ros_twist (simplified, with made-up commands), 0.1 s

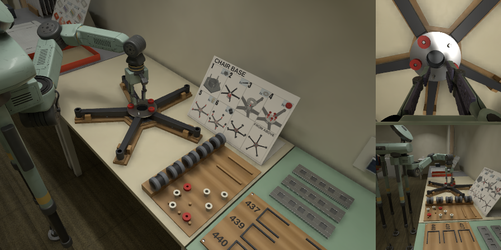R 611 -41 102, 0 0 -100, -98 20 0, 36. Base. Camera 40 -884 828, 55 51 -66, 71 -70 6

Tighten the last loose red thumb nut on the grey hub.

twist: {linear: {x: 0.030, y: -0.010, z: 0.004}, angular: {x: -0.08, y: -0.02, z: 1.69}}
gripper: {position: 0.036}
cmd_vel: {linear: {x: 0.000, y: 0.000}, angular: {z: 0.00}}
